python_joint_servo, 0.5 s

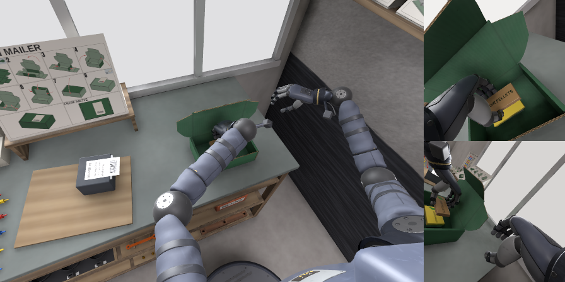R joints 32 47 -2 76 93 -65 -52, 632 -395 178, 38 32 -87, 66 56 50, 41, tips 15 19 125, 21 74 126, 4 75 126, -13 76 122, -27 77 109. L joints 70 -8 -76 64 31 -79 65, 609 -147 100, 0 1 -100, -100 9 0, 38, tips 15 -20 124, 21 -73 125, 4 -73 125, -12 -73 121, -27 -69 109. Torso joints 642. Base. Camera 192 187 810, 50 -32 -81, -45 -89 7
right.servo_j([0.563, 0.813, -0.040, 1.322, 1.625, -1.135, -0.908])
right.gripper.move(0.041)
right.move_thumb(0.015, 0.019, 0.125)
right.move_index(0.021, 0.074, 0.126)
right.move_middle(0.004, 0.075, 0.126)
right.move_ring(-0.013, 0.076, 0.122)
right.move_little(-0.027, 0.077, 0.109)
left.servo_j([1.218, -0.141, -1.330, 1.117, 0.547, -1.378, 1.131])
left.gripper.move(0.038)
left.move_thumb(0.015, -0.020, 0.124)
left.move_index(0.021, -0.073, 0.125)
left.move_middle(0.004, -0.073, 0.125)
left.move_ring(-0.012, -0.073, 0.121)
left.move_little(-0.027, -0.069, 0.109)
torso.move(0.642)
base.move(0.000, 0.000, 0.000)

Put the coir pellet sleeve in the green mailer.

right.servo_j([0.564, 0.813, -0.040, 1.322, 1.625, -1.135, -0.907])
right.move_ring(-0.013, 0.075, 0.122)
right.move_little(-0.028, 0.077, 0.109)
left.servo_j([1.224, -0.128, -1.388, 1.110, 0.572, -1.329, 1.167])
left.gripper.move(0.024)
left.move_thumb(0.015, -0.043, 0.118)
left.move_index(0.021, -0.060, 0.122)
left.move_middle(0.005, -0.066, 0.123)
left.move_ring(-0.012, -0.070, 0.121)
